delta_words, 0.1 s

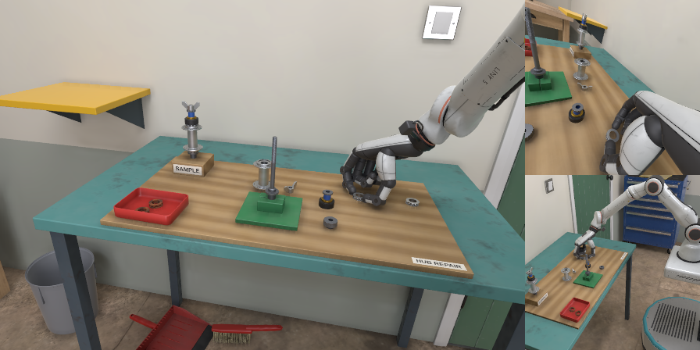R 251 391 744, -22 97 -12, -49 -1 87, 13, tips 25 42 154, 25 91 156, 9 62 105, -14 57 94, -30 56 84. Base. Camera 401, 2 41 91, 100 -4 0

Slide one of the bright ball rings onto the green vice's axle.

R left 1 up 4 away 2 tipaway 0 close 2t500499500i501497500m500500499r500500499l500500500 B500500500
